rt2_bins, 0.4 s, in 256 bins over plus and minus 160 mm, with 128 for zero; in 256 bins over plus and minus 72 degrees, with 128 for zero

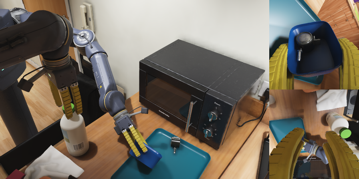R 580 -379 1280, 0 0 -100, -75 67 0, 45. L 798 -301 1008, 64 -58 -50, -1 -66 75, 90. Camera 861 -839 1738, -14 78 -62, 99 17 -1

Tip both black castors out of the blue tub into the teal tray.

0 128 128 128 128 128 128 153 138 128 127 110 147 142 57
